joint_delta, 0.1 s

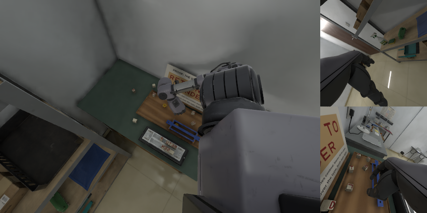R joints -34 42 104 64 -95 -129, 91 -431 893, -8 -7 -99, -72 69 2, 13, tips 15 27 125, 22 66 126, 5 43 74, -11 40 66, -27 38 60. L joints -34 5 123 146 57 -149, 276 280 933, -1 34 -94, -92 -37 -12, 96, tips 15 12 123, 26 -105 124, 5 -106 125, -16 -106 122, -40 -102 103. Torso joints 661. Base. Head -83 66. Camera 167 -59 1751, 5 -40 -91, -99 -12 0

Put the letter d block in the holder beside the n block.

R562488404422455458501t500500500i500500500m500500500r500500500l500499499 Lt500500500r500500500 B500500500
